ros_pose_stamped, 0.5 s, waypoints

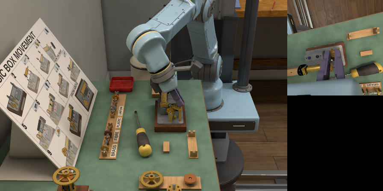R 574 -132 87, 1 45 -89, 100 -1 1, 10. Base. Camera 1441 -172 641, -85 -6 -52, -5 100 -4
pose: {position: {x: 0.5736, y: -0.1323, z: 0.0871}, orientation: {x: -0.689, y: -0.687, z: -0.166, w: 0.159}}
gripper: {position: 0.0103}
base: {forward: 0.0000, left: 0.0000, turn_left: 0.000}

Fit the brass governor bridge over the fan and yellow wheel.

pose: {position: {x: 0.5734, y: -0.1314, z: 0.0861}, orientation: {x: -0.690, y: -0.686, z: -0.163, w: 0.161}}
gripper: {position: 0.0253}
base: {forward: 0.0000, left: 0.0001, turn_left: 0.000}
